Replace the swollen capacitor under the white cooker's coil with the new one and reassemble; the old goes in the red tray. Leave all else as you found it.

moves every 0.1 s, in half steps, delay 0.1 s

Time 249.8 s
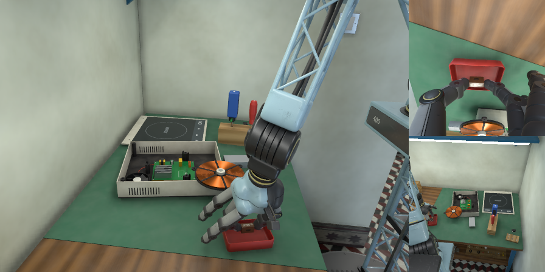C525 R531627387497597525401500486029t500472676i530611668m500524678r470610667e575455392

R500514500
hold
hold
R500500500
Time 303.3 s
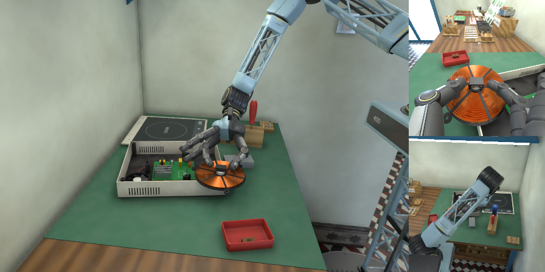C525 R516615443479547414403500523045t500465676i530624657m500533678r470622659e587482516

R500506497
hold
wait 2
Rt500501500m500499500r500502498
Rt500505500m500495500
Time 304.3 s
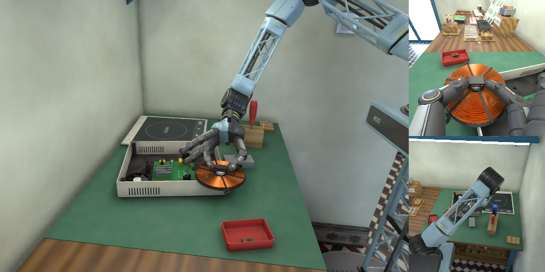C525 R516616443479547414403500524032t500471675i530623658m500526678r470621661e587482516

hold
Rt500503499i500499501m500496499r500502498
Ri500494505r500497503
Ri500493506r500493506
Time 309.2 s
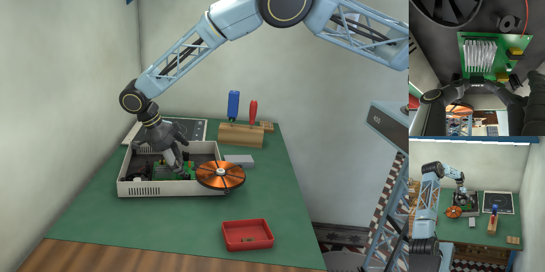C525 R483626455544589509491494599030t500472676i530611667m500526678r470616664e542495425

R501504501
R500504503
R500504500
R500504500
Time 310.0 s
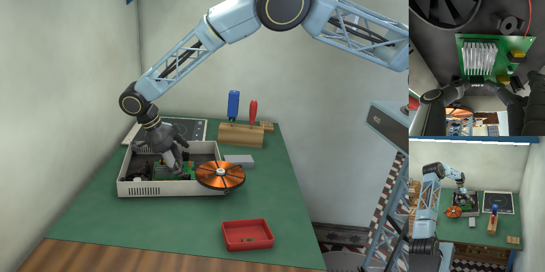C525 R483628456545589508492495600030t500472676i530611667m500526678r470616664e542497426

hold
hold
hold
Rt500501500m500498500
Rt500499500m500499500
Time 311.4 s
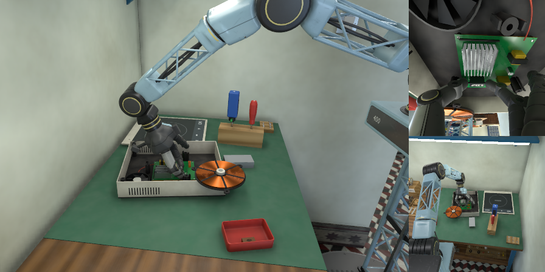C525 R483628456545589508492495600038t500467676i530611667m500529678r470616664e541497426

hold
R501492499i500504497r500502498
R502476493t500501500i500508494m500501500r500505495
R502468490i500510492r500507494
R501472489i500509493r500507495
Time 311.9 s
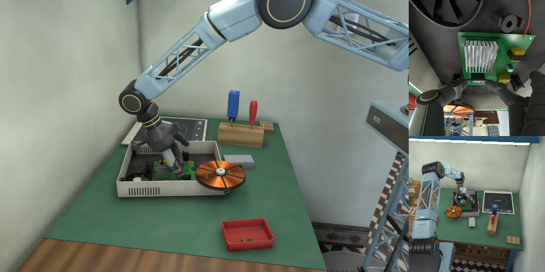C525 R483624454544589508492495600039t500467676i530618663m500529678r470620661e543494425

R500480492i500506495
Ri500504497r500502499
hold
Rr500501499
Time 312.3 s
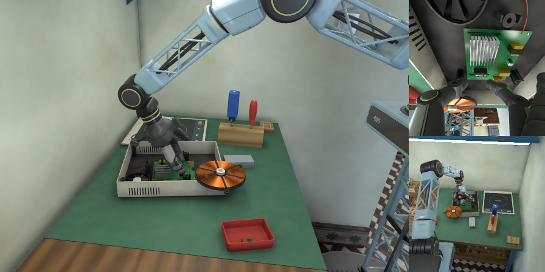C525 R483622453545589508492495600039t500468676i530625657m500530678r470624658e543492424

hold
R501486499
R502462496
R510442505500500503500t500496500m500504500
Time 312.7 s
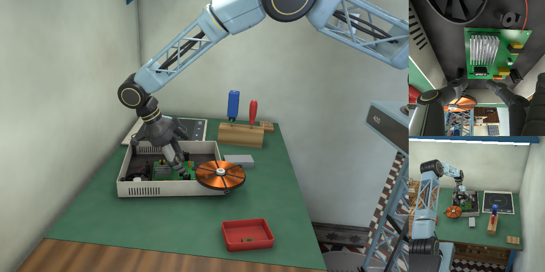C525 R484618453545589508492495600039t500468676i530624657m500530678r470625657e544490424

R523434522498500507500t500493500m500507500
R540440545497500511500t500490500m500510500
R556450565496500517500t500488500m500511500
R570462574496500520500t500488500m500512500
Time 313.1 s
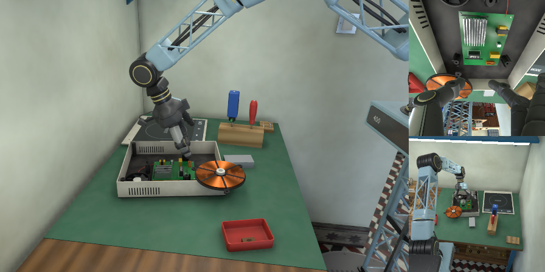C525 R491606462537593507492496600057t500459676i530624657m500539678r470625657e554472427

R583474574496500522500t500490500m500509500
R590496561495498524500m500506500
R597518547495498524500
R599536535496500522500
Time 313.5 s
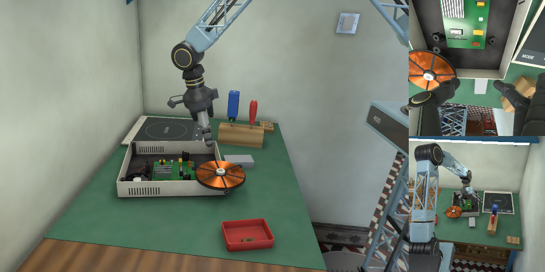C525 R510605475520598504492498600075t500450676i530624657m500548678r470625657e568453436

R597550521496500522500
R589552512496498520500
R577548508496498517500
R559540506498500513500
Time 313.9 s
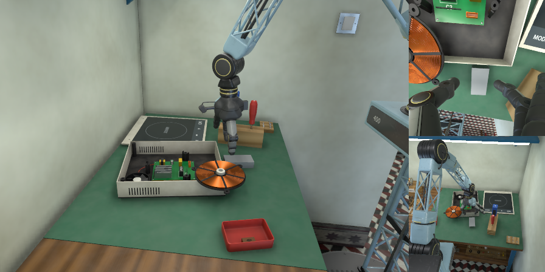C525 R531617479503600501491499600075t500450676i530624657m500548678r470625657e575447446

R544530504497500508500
R524516500497500506500
R510506502
hold
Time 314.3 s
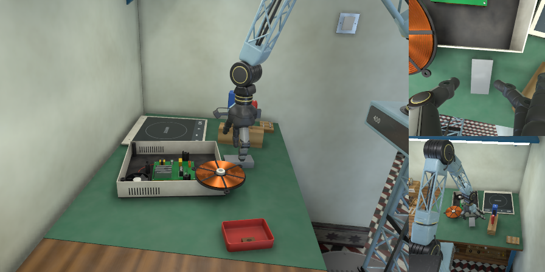C525 R536620479500600500491500600075t500450676i530624657m500548678r470625657e577446453

hold
hold
hold
R500518508t500502500m500498500
R496536517t500503500i500498501m500496500r500498502
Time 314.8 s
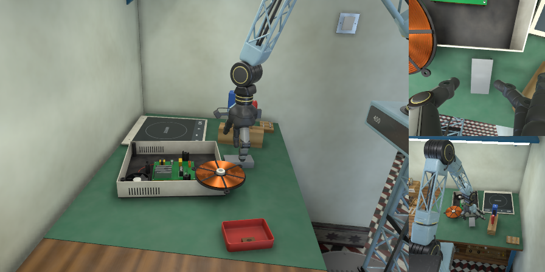C525 R535620480500600500491500600075t500450676i530624657m500548678r470625657e576447454

R496542517t500501500i500500499m500499500r500499500
R498536510501500501500t500501500i500501499m500499500
R501530504t500504500i500498502m500495499r500498501
R500524503t500501500i500501500m500499500r500503497
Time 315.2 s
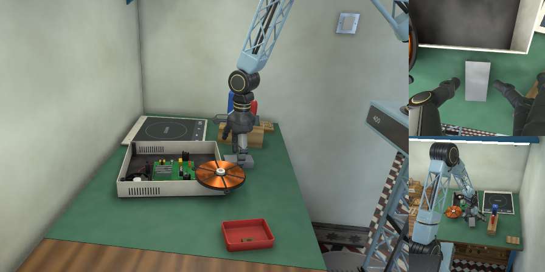C525 R535630483500600500491500600070t500452676i530624657m500545678r470619662e572453458

R500514500t500502500i500500501m500497500
R500504500i500502499m500501500r500505496
Rr500505496
Rm500501500r500505496
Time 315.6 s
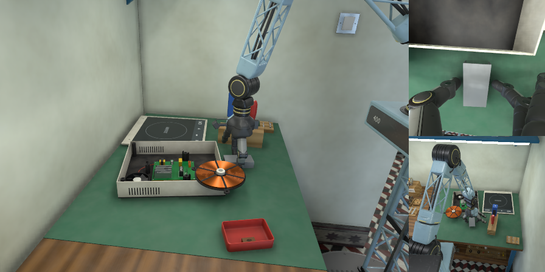C525 R535632483500600500491500600068t500453676i530625657m500544678r470620661e570455459

Rt500502500m500498500
Rt500505500m500494500r500502498
Rt500508500m500491500
Rt500506500m500495500
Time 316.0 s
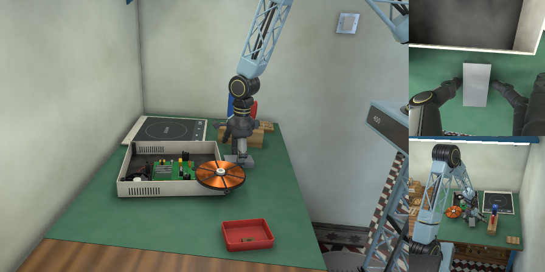C525 R535632483500600500491500600060t500457676i530624658m500539678r470624657e571455459

Rt500505500m500495500
Rt500505500m500496500
Rt500501500m500498500
Rt500503499i500498502m500495499r500495504
Ri500495504r500493506
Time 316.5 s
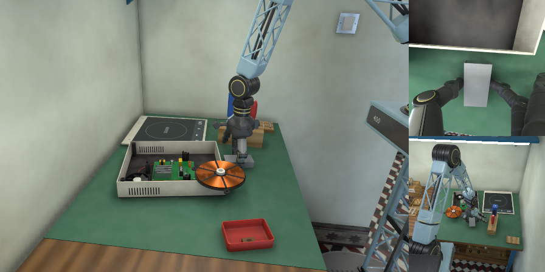C525 R535632483500600500491500600053t500461676i530623658m500536678r470624658e571455459

Rt500504499i500494505m500494499r500493506
Ri500495504r500492506
Ri500494504r500493505
Ri500495504r500494504
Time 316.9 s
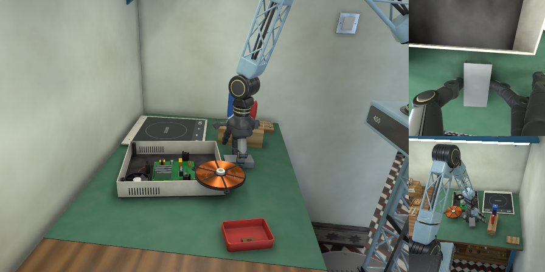C525 R535632483500600500491500600051t500461675i530618663m500536678r470615665e571455459

R500496500i500495503r500494504
R499472499i500495503
R494444497i500497502
R483420491501500499500i500497502
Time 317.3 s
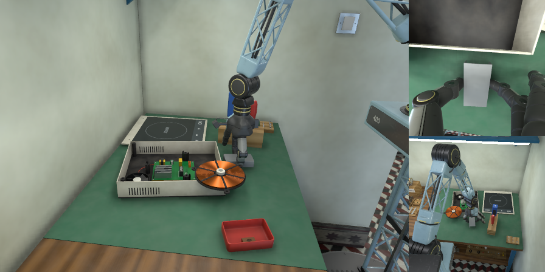C525 R535628483499600500491500600051t500461675i530610668m500536678r470609669e574450456

R471406486
R454402479504500499500
R442408471
R423432462504500499500
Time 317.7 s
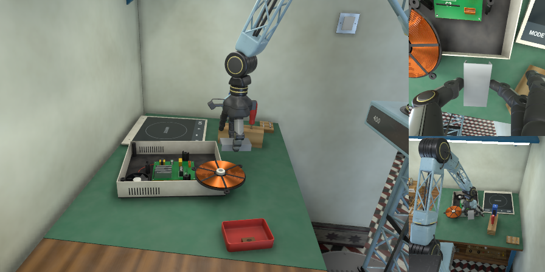C525 R527607479499600502491498600051t500461675i530609669m500536678r470608669e582440443

R407456457e488506454
R398478449503500500500e471524462
R395490449503500500500e460534461
R397506448503500500500e450544462
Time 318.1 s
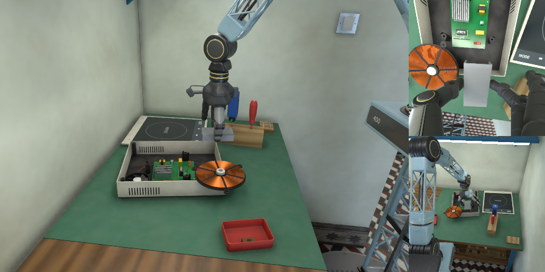C525 R507599469500600504492496600051t500461675i530608669m500536678r470608669e577445433

R396522451504500502500e445552466
R405540454
R413554457503500503500
R428564465503500503500
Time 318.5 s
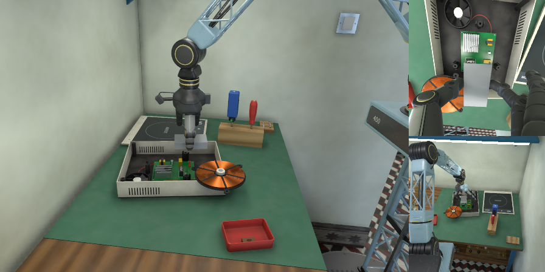C525 R485604459500600506492494599051t500461675i530608669m500536678r470608669e563458426

R448566475
R467554484501500501500
R481538490
R492518494
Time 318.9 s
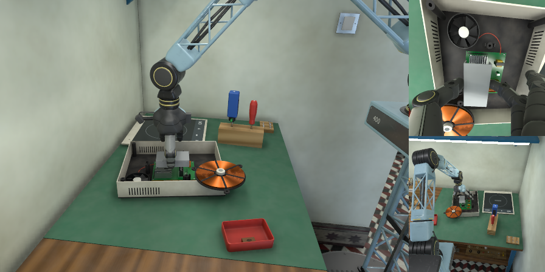C525 R475617453500600508492492599051t500461675i530608669m500536678r470608669e555469424

R497506500
hold
hold
R500506506501500501500
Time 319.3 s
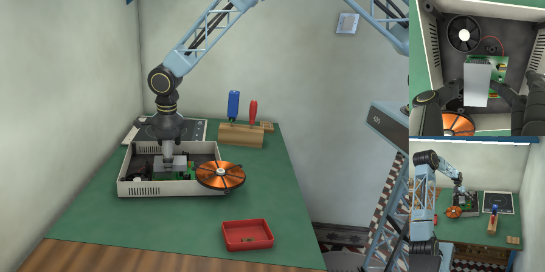C525 R474619453500600508492492599051t500461675i530608669m500536678r470608669e555470424

R501512510
R500514508
R500510503
R501506501
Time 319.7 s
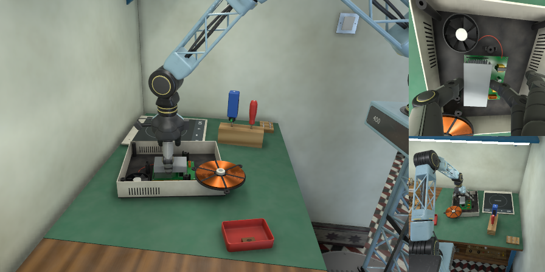C525 R474621455499600509492491599051t500461675i530608669m500536678r470608669e554471424

R501506504
R500504506
R500504506499500501500
R498504504496500501500
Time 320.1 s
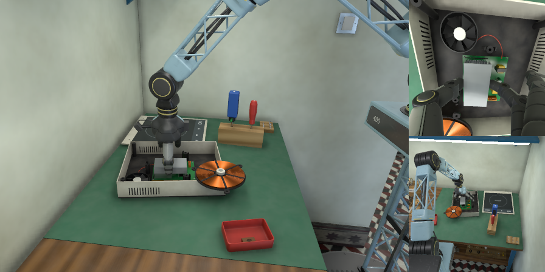C525 R474622455499600508492492599051t500461675i530608669m500535678r470608669e553472425

R498508504493500498500
R498514504490500498500
R500516503489500499500
R499514501
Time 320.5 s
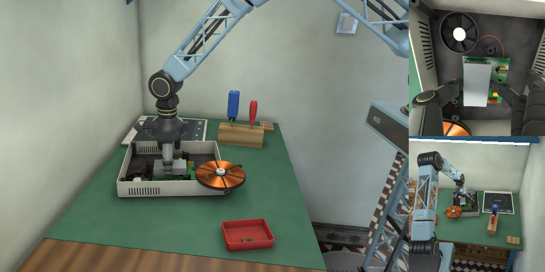C525 R473625456500600503492497600051t500461675i530608669m500535678r470608669e552474431

R500512500
R503508500
R506504500
hold
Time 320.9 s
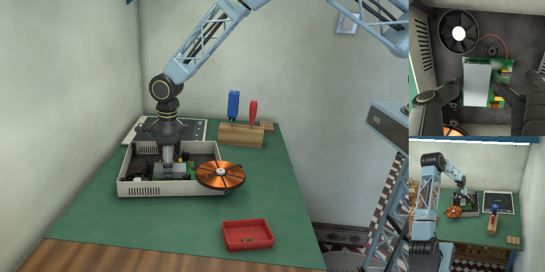C525 R474627456500600501492499600051t500461675i530608669m500535678r470608669e552475432

hold
R500502500
R499502501
hold
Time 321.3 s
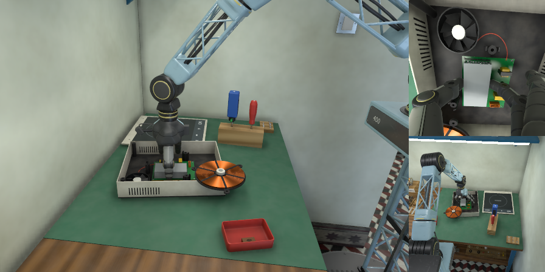C525 R474627456500600501492499600051t500461675i530608669m500535678r470608669e552475432

hold
hold
R500500500t500502500m500497500
Rt500501500m500500501
Rt500499500m500501500
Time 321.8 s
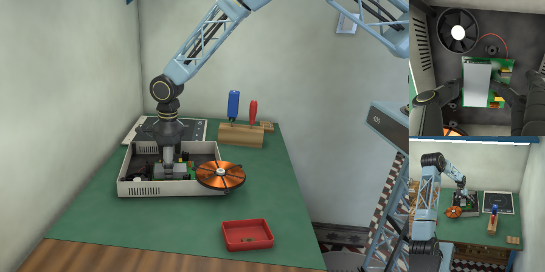C525 R474627456500600501492499600053t500460676i530608669m500537679r470608669e552475432

Rt500499500
Rt500498500m500501499
Rm500501500
Rt500495500i500501499m500505500r500501499
Rt500495500i500508494m500506500r500508494
Rt500497500i500512491r500512491
Ri500512491r500512492
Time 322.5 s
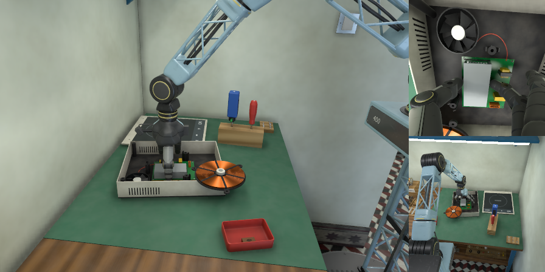C525 R474627456500600501492499600062t500456676i530612666m500541678r470612666e552475432

Ri500509494r500508494
Ri500506496r500505496
hold
Ri500501499r500502498
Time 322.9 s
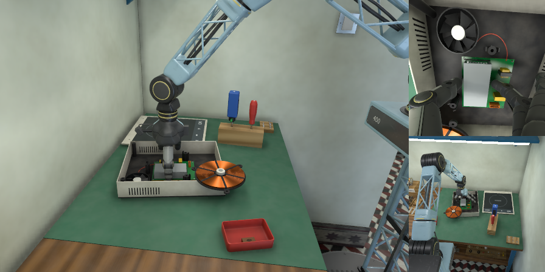C525 R474627456500600501492499600064t500455676i530624657m500543678r470623659e552475432

R500488494
R502466485i500502498r500501499
R505446482t500496500m500503500
R509434486500498500500t500493500i500504496m500507500
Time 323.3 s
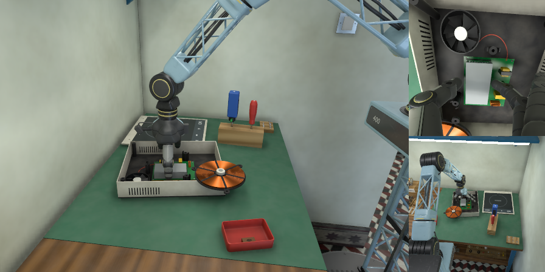C525 R474622454499600501492499600064t500455676i530622660m500543678r470624657e554470430

R526432487500490500500t500490500m500510500
R553436484500478500500t500488500m500511500
R580446479501470499500t500488500i500504496m500512500
R596458475501464499500t500487500m500512500
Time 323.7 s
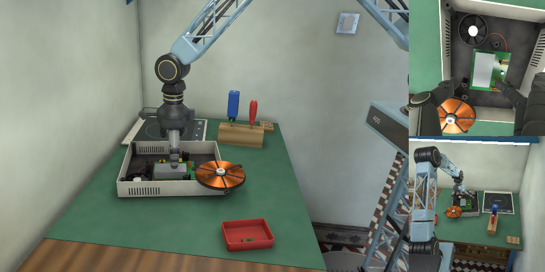C525 R485607450499600501477498597089t500443676i530622660m500555678r470624657e565456429

R602478473501460499500t500487500m500512500
R605502473501460499500t500487500m500511500
R598522474501464499500t500488500m500511500
R583532476501468499500t500488500m500511500
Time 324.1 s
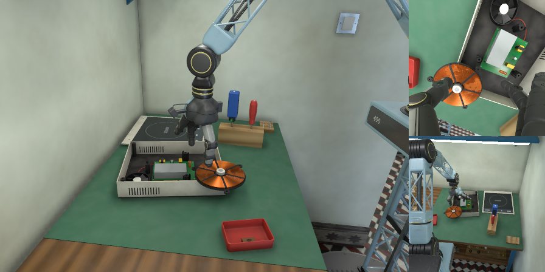C525 R507607444497600503450497587118t500429676i530622660m500570678r470624657e577444429

R565530482501476499500t500488500m500512500
R546524488501484499500m500512500
R526514493499490499500t500490501m500511500
R510506496t500492501m500509499
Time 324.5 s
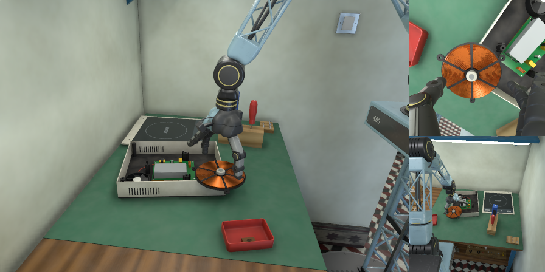C525 R517612441497600503438496579145t500417676i530622660m500585678r470624657e578443429

hold
Rt500494499m500503500
hold
Ri500503497r500499501
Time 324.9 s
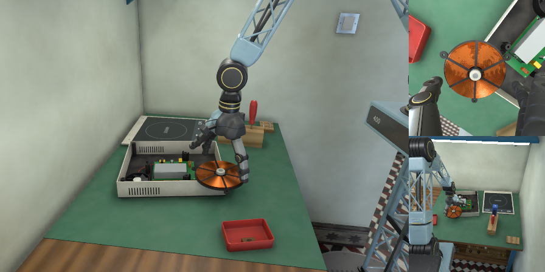C525 R518612441498600502438497579152t500409676i530622660m500591678r470624657e578443430

Ri500495504r500491508
Ri500482512r500479515
Ri500474516r500471518
Ri500478511r500474514
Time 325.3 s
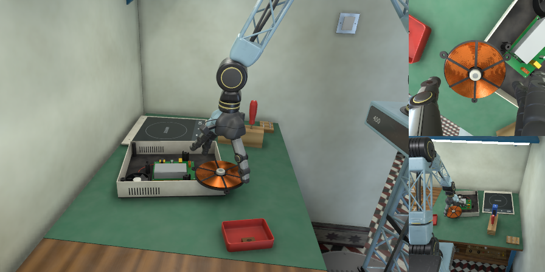C525 R518612441498600502438497579152t500407676i530602674m500591678r470606671e578443430

hold
hold
Ri500500499
hold
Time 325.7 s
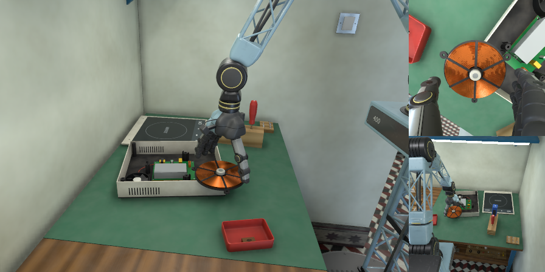C525 R518612441498600502438497579152t500407676i530591678m500591678r470591678e578443430

R501508499
R500522494501498501500
R499532493
R500532494
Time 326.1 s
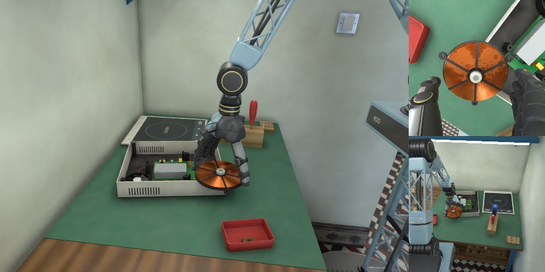C525 R518616440497600503438496578152t500407676i530591678m500591678r470591678e575446429

R500530500
R500528500
R500522500
R500510500
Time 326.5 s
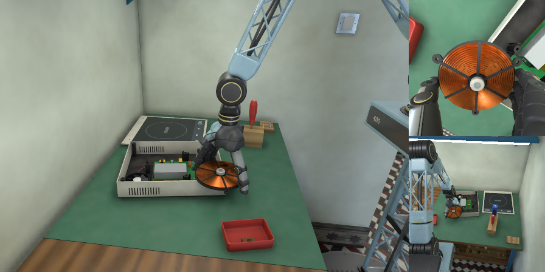C525 R517622439497600503438496578152t500407676i530591678m500591678r470591678e571450429

hold
hold
Rt500504500i500496500m500496500r500496500
Rt500508500i500493500m500493500r500493500
Rt500510500i500490500m500490500r500490500
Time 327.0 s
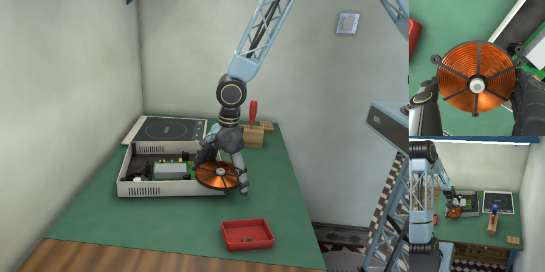C525 R518622439497600503438496578150t500413676i530585678m500586678r470585678e571450429

Rt500511500i500490500m500499500r500490500
Rt500505500i500490500m500503500r500490500
Rt500508503i500497501m500493502r500498501
Rt500520506i500490504m500485504r500494503
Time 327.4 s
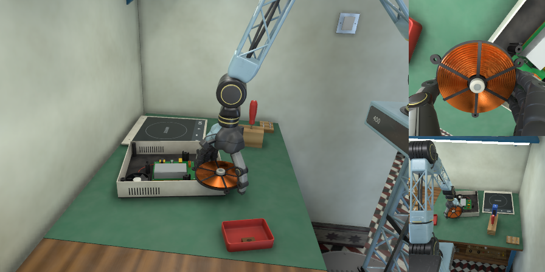C525 R518623439497600503438496578146t500416676i530580678m500586678r470575678e571450429

Rt500532506i500484504m500480504r500489503
Ri500483504m500483504
Rt500533503i500480503m500479503r500490501
hold
Rt500532504m500478504
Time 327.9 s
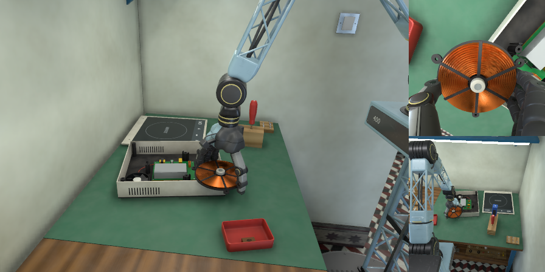C525 R518622439497600503438496578142t500419677i530580678m500585677r470572680e571450429

hold
R499486501501498499500
R497466503
R485456508501496501500
R469464520500490500500
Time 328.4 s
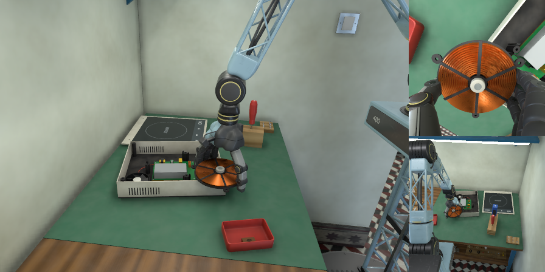C525 R517618440498600503437496577142t500419677i530580678m500585677r470572680e574447429

R444480534500482500500
R421492547500476500500
R412498555500472500500
R406500557500470500500
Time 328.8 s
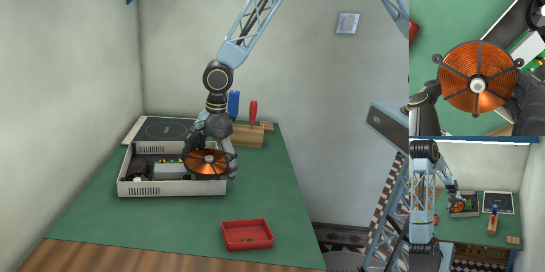C525 R501614449497600503424496565142t500419677i530580678m500585677r470572680e570451437

R408500556499472501500
R412500552499474501500e469544558
R425506546500476503500
R443518535500482503500
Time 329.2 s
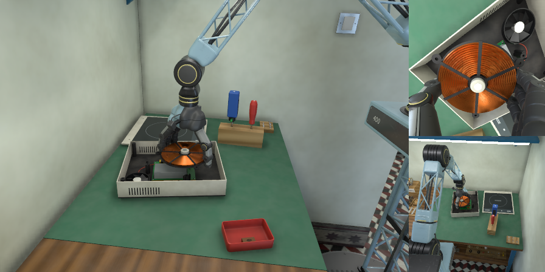C525 R482615461497600502412496548142t500419677i530580678m500585677r470572680e563461448

R465526521501490501500
R484532509501496501500
R496524501
hold
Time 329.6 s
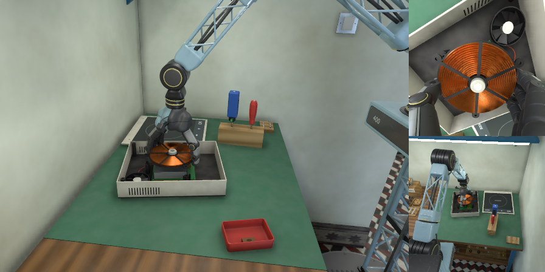C525 R477622464497600502410496543142t500419677i530580678m500585677r470572680e558468451

R503498500
R503498500
hold
R501502499497500500500
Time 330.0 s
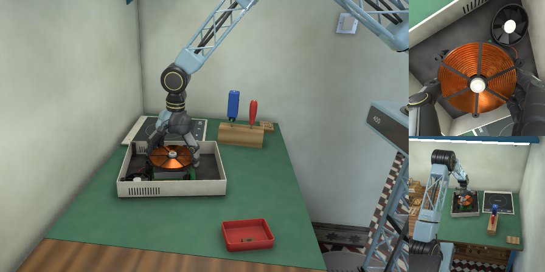C525 R478622464496600503410496543142t500419677i530580678m500585677r470572680e558468450

R503508500494500500500
R504510502494500500500
R504510502t500531504i500479504m500477505
R501508499497500500500
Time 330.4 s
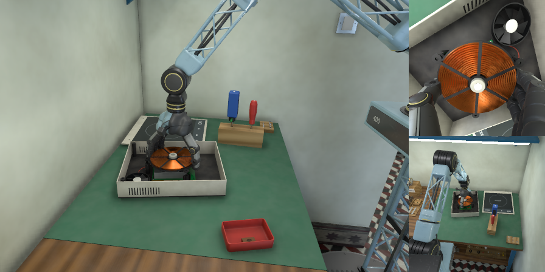C525 R478624464497600500410497543142t500419677i530580678m500584677r470572680e558469453

R500508500
R499506501
R500502500
R501502499
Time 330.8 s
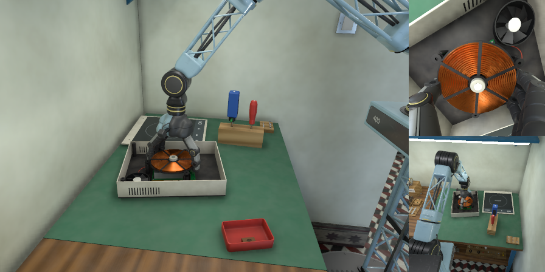C525 R478626464497600499410498543142t500419677i530580678m500584677r470572680e557470454

R500502500
R500504500
R500502500
R500502500
